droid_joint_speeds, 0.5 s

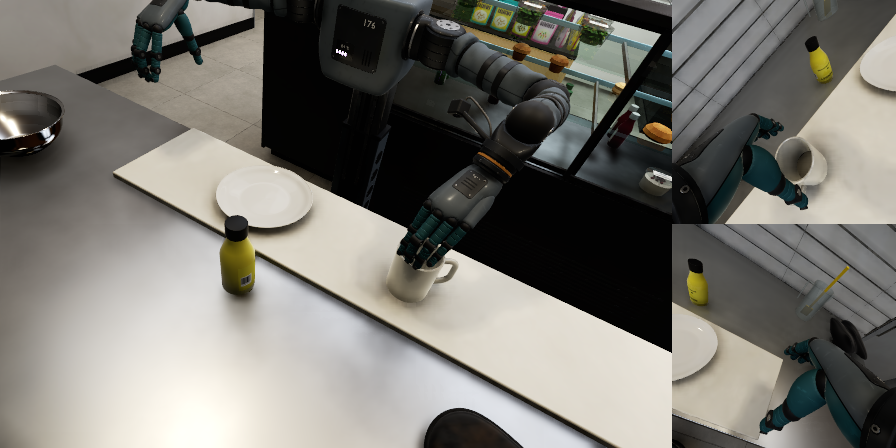R joints 80 69 -52 115 -103 87 -131, 448 -240 210, 0 14 -99, 100 -5 -1, 96, tips 15 -13 123, 21 106 124, 4 106 125, -13 107 122, -28 104 102. L joints 85 70 -73 81 95 -66 -11, 513 352 143, -1 -3 -100, -94 35 0, 96, tips 15 12 123, 21 -106 124, 4 -106 125, -13 -107 122, -28 -104 102. Torso joints 768. Camera 1007 371 575, -68 -25 -69, -47 87 15

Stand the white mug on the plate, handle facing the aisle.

[0.00, 0.00, 0.00, 0.00, 0.00, 0.00, 0.00, 0.00, 0.000, 0.000, 0.000, 0.000, 0.000, 0.000, 0.000, 0.000, 0.000, 0.000, 0.000, 0.000, 0.000, 0.000, 0.000, 0.04, -0.03, -0.04, -0.02, -0.03, 0.00, -0.04, 0.00, 0.000, 0.000, 0.000, 0.000, 0.000, 0.000, 0.000, 0.000, 0.000, 0.000, 0.000, 0.000, 0.000, 0.000, 0.000, 0.000]
